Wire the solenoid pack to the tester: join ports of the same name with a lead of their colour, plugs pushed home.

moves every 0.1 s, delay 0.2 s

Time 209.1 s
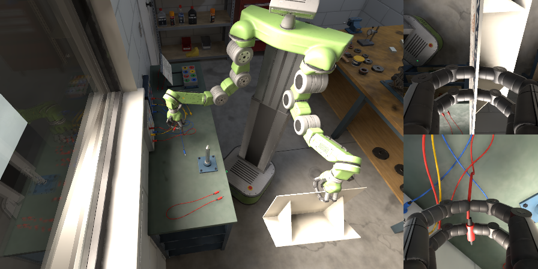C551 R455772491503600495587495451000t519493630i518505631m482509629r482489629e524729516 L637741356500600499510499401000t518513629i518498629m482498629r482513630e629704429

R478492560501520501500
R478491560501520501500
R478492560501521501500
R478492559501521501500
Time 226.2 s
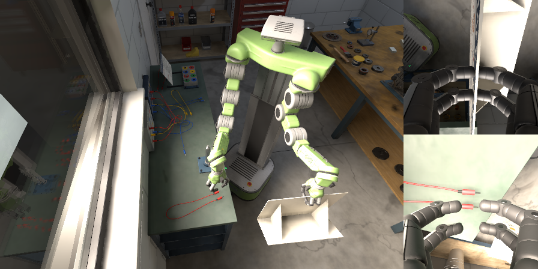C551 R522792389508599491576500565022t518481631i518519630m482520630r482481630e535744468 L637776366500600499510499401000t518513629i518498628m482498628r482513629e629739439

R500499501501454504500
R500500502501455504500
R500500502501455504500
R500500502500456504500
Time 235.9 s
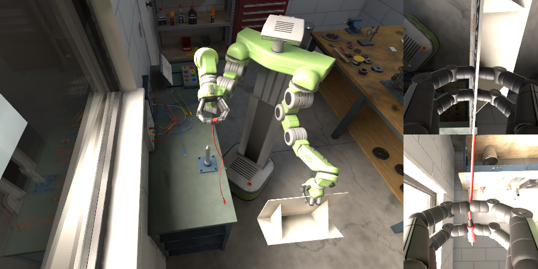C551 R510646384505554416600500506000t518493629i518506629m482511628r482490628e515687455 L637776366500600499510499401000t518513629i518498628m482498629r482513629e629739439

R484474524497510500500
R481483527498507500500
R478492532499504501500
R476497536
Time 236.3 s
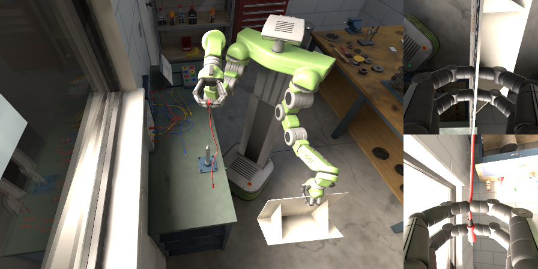C551 R504634392491550414599500489000t518493629i518506629m482511628r482490628e514679457 L637776366500600499510499401000t518513629i518498628m482498629r482513629e629739439

R474499539
R474498540i500470473
R474499540
R474499539
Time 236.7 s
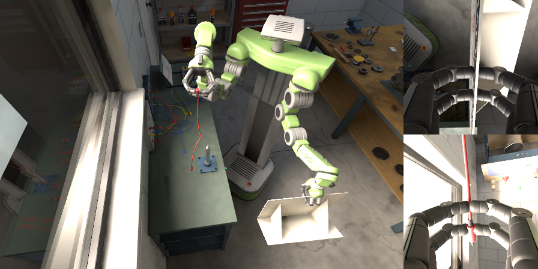C551 R493634406489549414599501488000t518493629i518505629m482511628r482490628e506678470 L637776366500600499510499401000t518513629i518498628m482498629r482513629e629738439

R473499538
R473499538
R473499539
R474500538
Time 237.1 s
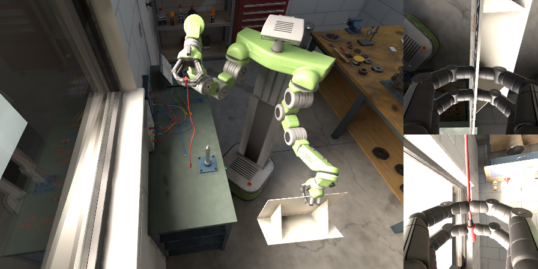C551 R482633421489549414599501488000t518493629i518505629m482511628r482490628e497678484 L637776366500600499510499401000t518513629i518498628m482498629r482513629e629739439

R475499536
R477499533
R482499527
R486500521
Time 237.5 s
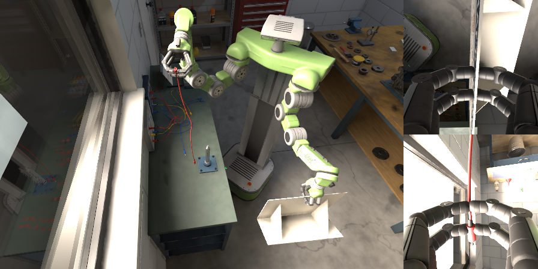C551 R472633435489549414599501488000t518493629i518505629m482511628r482490628e489678496 L636776366500600499510499401000t518513629i518498628m482498629r482513629e629738439

R490500515
R494499511
R497499506
hold
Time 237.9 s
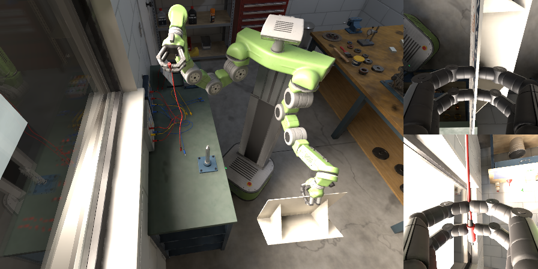C551 R467634442489549414599501488000t518493629i518505629m482511628r482490628e485678502 L636776366500600499510499401000t518513629i518498628m482498629r482513629e629739439

hold
hold
hold
hold
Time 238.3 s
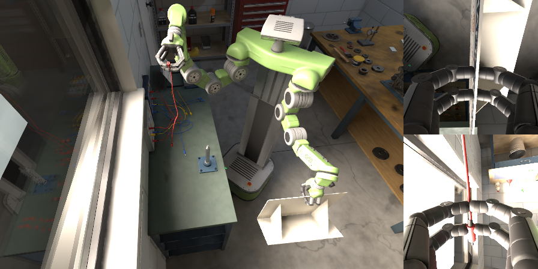C551 R467634442489549414599501488000t518493629i518505629m482511628r482490628e485678502 L636776366500600499510499401000t518513629i518498628m482498629r482513629e629739439

R502499502
hold
hold
hold
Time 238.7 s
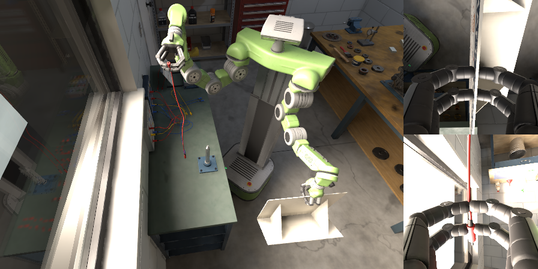C551 R467633442489549414599501488000t518493629i518505629m482511628r482490628e485678502 L636776366500600499510499401000t518513629i518498628m482498629r482513629e629739439

hold
hold
hold
hold
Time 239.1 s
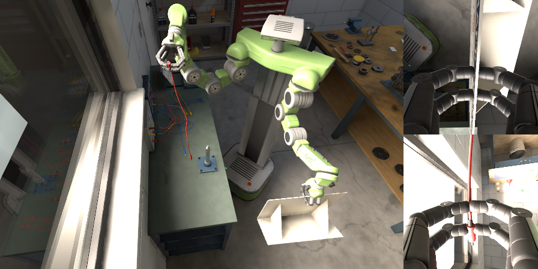C551 R467633442489549414599501488000t518493629i518505629m482511628r482490628e485678502 L636776366500600499510499401000t518513629i518498628m482498629r482513629e629739439

hold
hold
hold
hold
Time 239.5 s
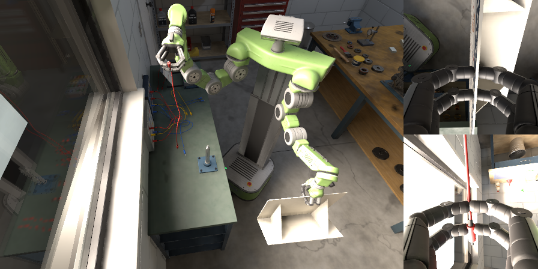C551 R467633442489549414599501488000t518493629i518505629m482511628r482490628e485678502 L636776366500600499510499401000t518513629i518498628m482498629r482513629e629739439

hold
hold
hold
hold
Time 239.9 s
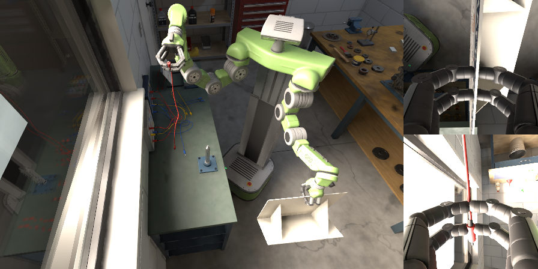C551 R467633442489549414599501488000t518493629i518505629m482511628r482490628e485678502 L636776366500600499510499401000t518513629i518498628m482498629r482513629e629739439

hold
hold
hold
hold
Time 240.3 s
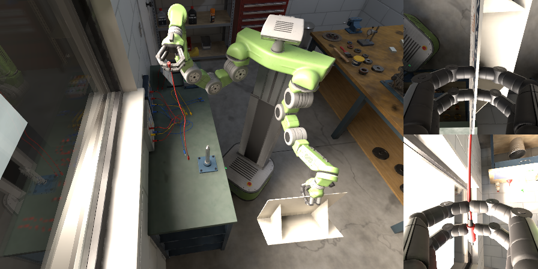C551 R467633442489549414599501488000t518493629i518505629m482511628r482490628e485678502 L636776366500600499510499401000t518513629i518498628m482498629r482513629e629739439

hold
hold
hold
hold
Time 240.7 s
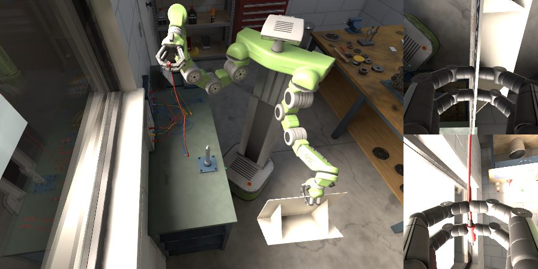C551 R467633442489549414599501488000t518493629i518505629m482511628r482490628e485678502 L636776366500600499510499401000t518513629i518498628m482498629r482513629e629739439

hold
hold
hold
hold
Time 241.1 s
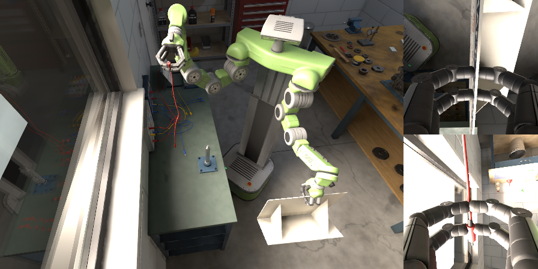C551 R467633442489549414599501488000t518493629i518505629m482511628r482490628e485678502 L636776366500600499510499401000t518513629i518498628m482498629r482513629e629739439

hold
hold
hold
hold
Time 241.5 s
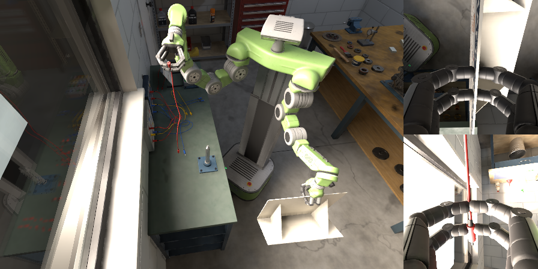C551 R467633442489549414599501488000t518493629i518505629m482511628r482490628e485678502 L636776366500600499510499401000t518513629i518498628m482498629r482513629e629739439

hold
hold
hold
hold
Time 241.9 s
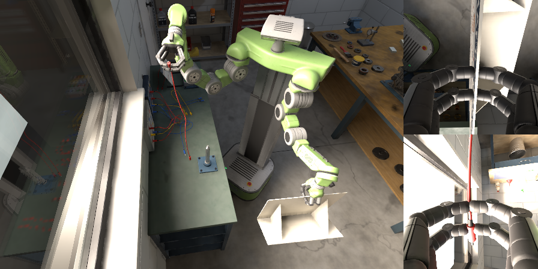C551 R467633442489549414599501488000t518493629i518505629m482511628r482490628e485678502 L636776366500600499510499401000t518513629i518498628m482498629r482513629e629739439

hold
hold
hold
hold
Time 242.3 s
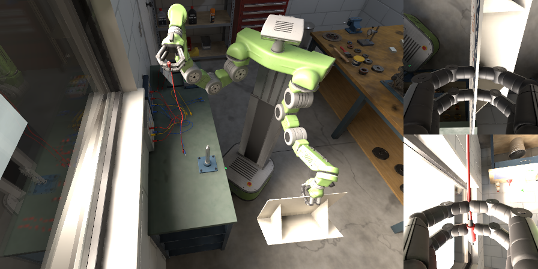C551 R467633442489549414599501488000t518493629i518505629m482511628r482490628e485678502 L636776366500600499510499401000t518513629i518498628m482498629r482513629e629739439

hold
R502500504499502500500
R504501507498505500500
R506501513496509501500
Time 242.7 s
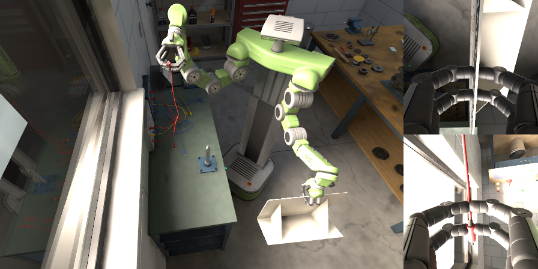C551 R467634442489549414599501487000t518493629i518505629m482511628r482490628e485678502 L636776366500600499510499401000t518513629i518498628m482498629r482513629e629739439

R508502517494513501500
R510503522492517502500
R512505526490521503500
R515506531488526506500
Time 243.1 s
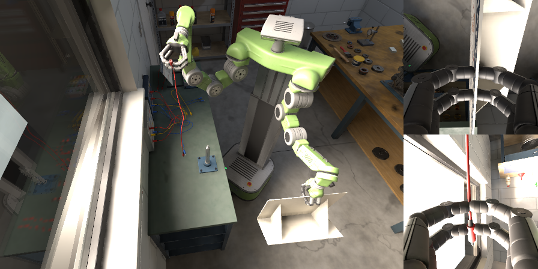C551 R469635448473542413595500470000t518493629i518505629m482511628r482490628e488685504 L636776366500600499510499401000t518513629i518498628m482498629r482513629e629739439

R517506534488529507500e547533498 Le500499499
R518506536488530509500
R518506536489531510500
R517505536490532512500
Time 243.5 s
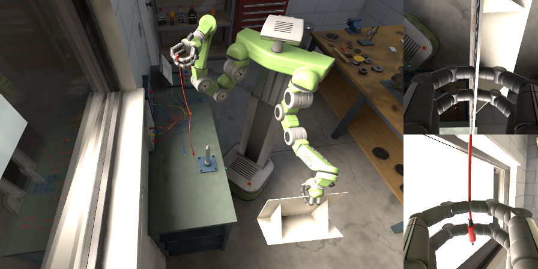C551 R475637462438522425577500436000t518493629i518505629m482511628r482490628e504699503 L637776366500600499510499401000t518513629i518498628m482498629r482513629e629738439

R516507537491533512500
R516509537493534513500
R515510537495534513500
R515510535497533511500
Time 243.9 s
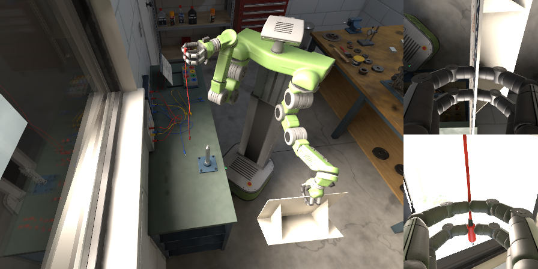C551 R481639477409500458542500409000t518493629i518505629m482511628r482490628e530713487 L637776366500600499510499401000t518513629i518498628m482498629r482513629e629738439

R515509532498531508500
R514509526500528504500
R513509522501526500500
R512510517500523494500
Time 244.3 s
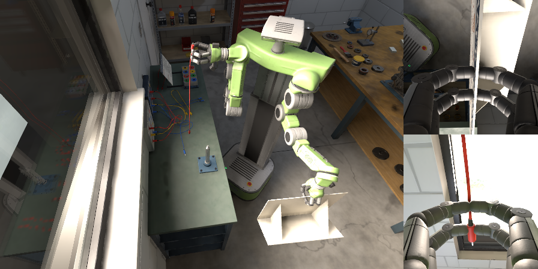C551 R487643493401488504497499400000t518493629i518505629m482511628r482490628e548726480 L637776366500600499510499401000t518513629i518498628m482498629r482513629e629738439

R512511513499521490500
R511511509497518485500
R510511507495516482500
R509512506492515480500
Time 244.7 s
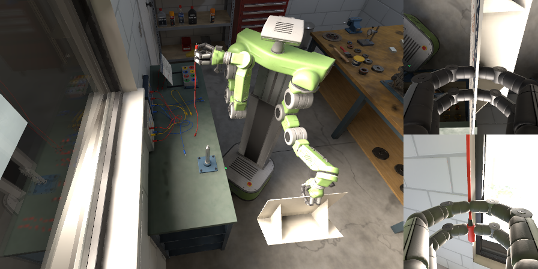C551 R491648498404500528472500404000t518493629i518505629m482511628r482490628e552724476 L637776366500600499510499401000t518513629i518498628m482498629r482513629e629738439

R509513507491515480500
R507515508491513482500
R504517510492512484500
R501522512492510486500
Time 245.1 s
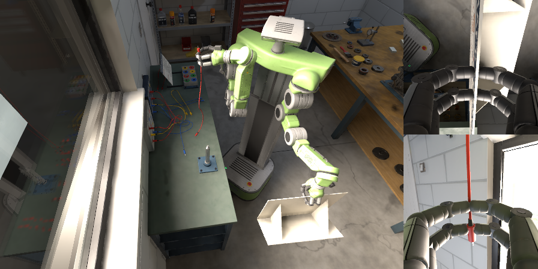C551 R496654500416529545453499412000t518493629i518505629m482511628r482490628e548713469 L637776366500600499510499401000t518513629i518498628m482498629r482513629e629738439

R498526514493508489500
R495530517494506492500
R492534519496505494500
R487539523
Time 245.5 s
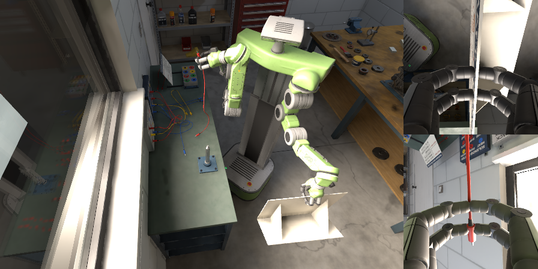C551 R495667506428547552441500419000t518493629i518505629m482511628r482490628e540713468 L637776366500600499510499401000t518513629i518498628m482498629r482513629e629738439

R483543526500501500500
R480545529501500502500
R479546531503501504500
R477547533504500505500
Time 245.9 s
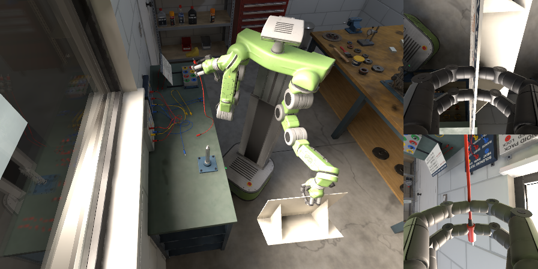C551 R489682515429546553440500420000t518493629i518505629m482511628r482490628e532730477 L637776366500600499510499401000t518513629i518498628m482498629r482513629e629738439

R475547535504500506500
R474547537503499505500
R473548538503498504500
R473549537501496501500
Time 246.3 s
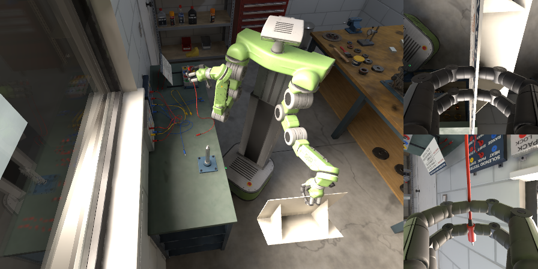C551 R478702528426538555440500420000t518493629i518505629m482511628r482490628e529754500 L637776366500600499510499401000t518513629i518498628m482498629r482513629e629738439

R474550537498495498500e527532561
R474550536495494494500e534520554
R475551536493493490500e534510539
R474552535492491487500e524504523
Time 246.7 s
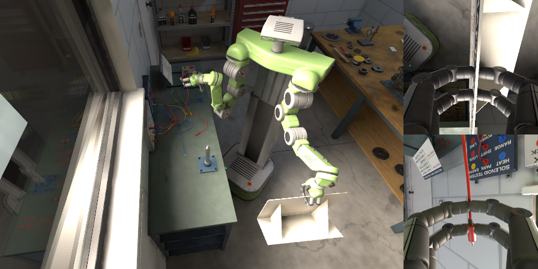C551 R467722543423540550445500416000t518493629i518505629m482511628r482490628e538769525 L636776366500600499510499401000t518513629i518498628m482498629r482513629e629738439

R473552534491490484500e509501513
R472552533490488482500e491500509
R471550533490487481500
R469550534491487480500
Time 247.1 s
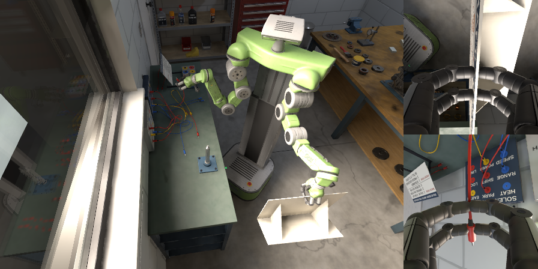C551 R457744556429561534457501410000t518493629i518505629m482511628r482490628e543770532 L637776366500600499510499401000t518513629i518498628m482498629r482513629e629738439

R467549534493486479500
R465548533494484478500t501521483
R464546532494483477500
R464545531496483476500
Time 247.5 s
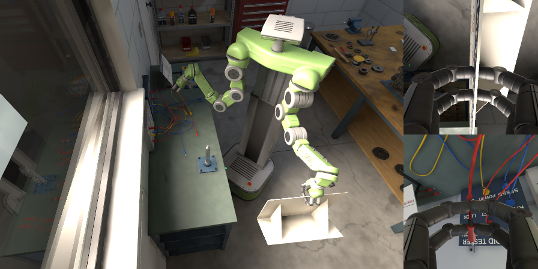C551 R445765569446583514476501403000t518493630i518505630m482511628r482490628e529767540 L636776366500600499510499401000t518513629i518498628m482498629r482513629e629738439

R464545529497483476500i500469471
R466543525499485479500m500471477
R468540522500487482500
R473535517501489485500
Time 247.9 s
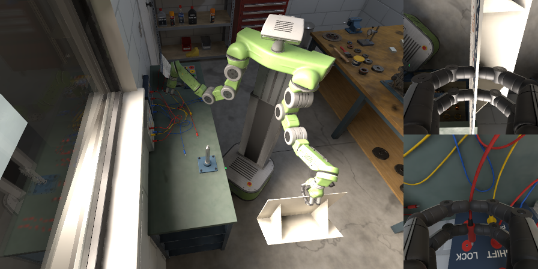C551 R430786581478598499500500400000t519493630i518506631m482511628r482490628e509757551 L636775366500600499510499401000t518513629i518498628m482498629r482513629e629738439

R478529514502491488500
R484522510502493492500
R488516506501495495500
R492511503
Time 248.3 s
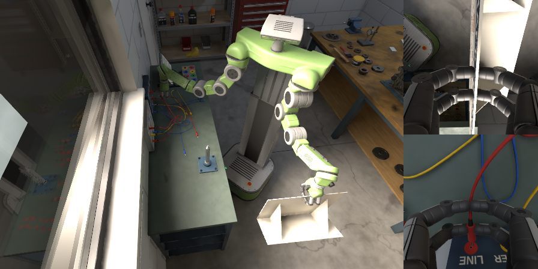C551 R423798586494600499511499401000t519493630i518506631m482510628r482490628e496749556 L636775366500600499510499401000t518513629i518498628m482498629r482513629e629738439

R495506500501499500500
hold
R500499500
hold
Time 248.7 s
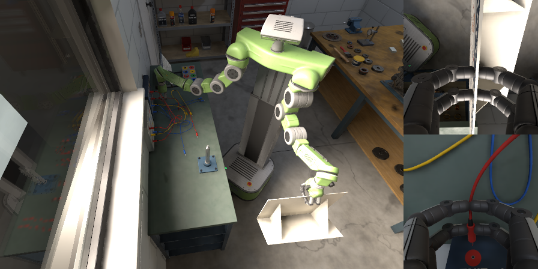C551 R420801586496600499514500401000t519493630i518506631m482510628r482490628e493747556 L636775366500600499510499401000t518513629i518498628m482498629r482513629e629738439

hold
hold
hold
R501499499
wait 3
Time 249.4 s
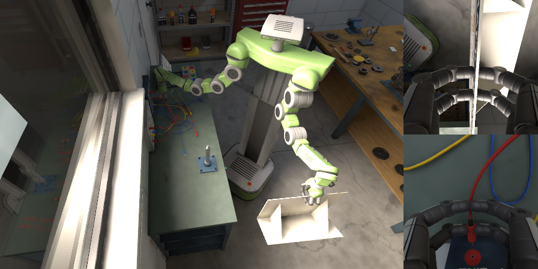C551 R420801586496600500514500401000t519493630i518506631m482510628r482490628e493747556 L636775366500600499510499401000t518513629i518498628m482498629r482513629e629738439

R496499499500501500500
R492499498500503500500
R490499498499503501500
R490500499499503501500
R491499499
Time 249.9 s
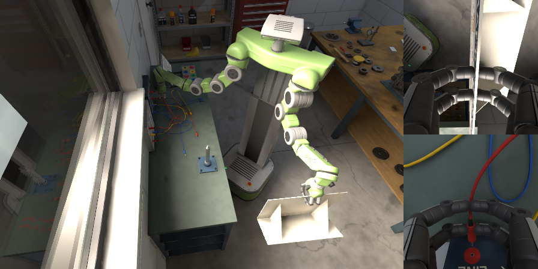C551 R418801586496600500511500401000t519493630i518506631m482510628r482490628e491745556 L636775366500600499510499401000t518513629i518498628m482498629r482513629e629738439

R493499499500501500500
R495499499
R495499499
R495498499
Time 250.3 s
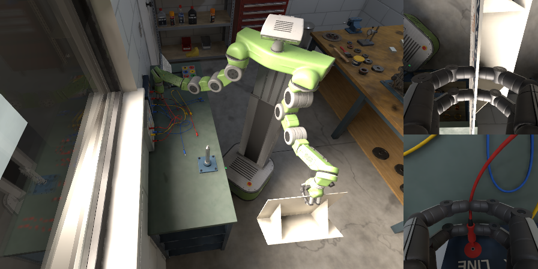C551 R414801585496600499509499400000t519493630i518506631m482510628r482490628e488742557 L636775366500600499510499401000t518513629i518498628m482498629r482513629e629738439

R495496500
R495496500
R495496499
R494497499
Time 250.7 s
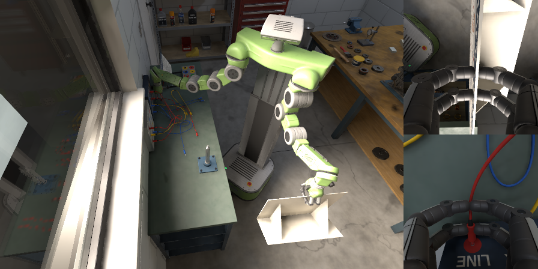C551 R412801585496600499509499400000t519493630i518506631m482511628r482490628e486740557 L636775366500600499510499401000t518513629i518498628m482498629r482513629e629738439

R494497499
R493497499
R492496499
R491496499
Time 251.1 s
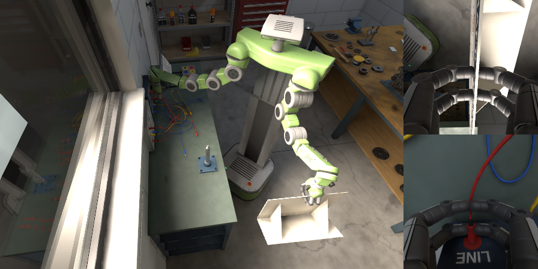C551 R410801584496600499509499400000t519493630i518506631m482511628r482490628e484738557 L636775366500600499510499401000t518513629i518498628m482498629r482513629e629738439

R491497499
hold
hold
hold
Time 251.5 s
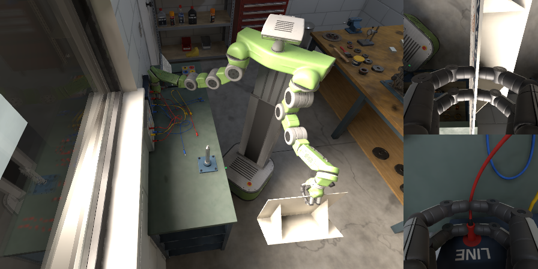C551 R409801584496600499509499400000t519493630i518506631m482510628r482490628e483736557 L637776366500600499510499401000t518513629i518498628m482498629r482513629e629738439

hold
R498498500
R502498501
R502498501
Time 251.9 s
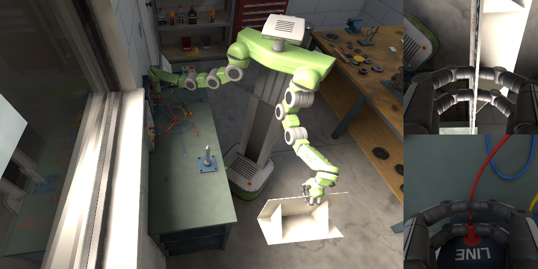C551 R409801584496600499509499400000t519493630i518506631m482510628r482490628e483736557 L637775366500600499510499401000t518513629i518498628m482498629r482513629e629738439

R502498500
hold
hold
hold
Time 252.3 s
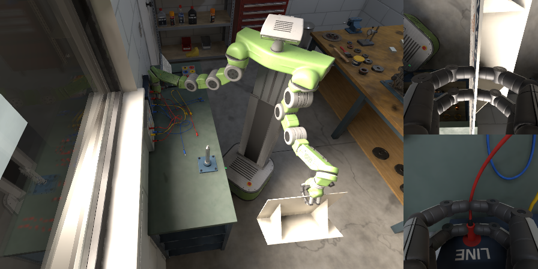C551 R409801584496600499509499400000t519493630i518506631m482510628r482489628e484738557 L636775366500600499510499401000t518513629i518498628m482498629r482513629e629738439

Rt500514488i500477480m500478485r500522485
Rt500500497i500496494m500494497r500506497
Rt500489500i500511499m500507501r500493501
Rt499488501i500514501m500509502r500491502
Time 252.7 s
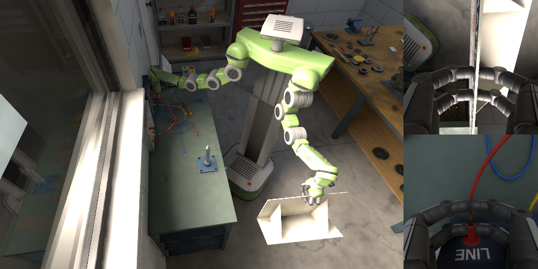C551 R409800584496600499509499400000t519492630i518506631m482510629r482489629e484737557 L636775366500600499510499401000t518513629i518498628m482498629r482513629e629738439

Rt499489502i500515502m500510502r500491502
Rt500496501i500508501m500505501r500495501
Rt501500500i500502500m500501500r500499500
Rt500501500i500499500r500501500
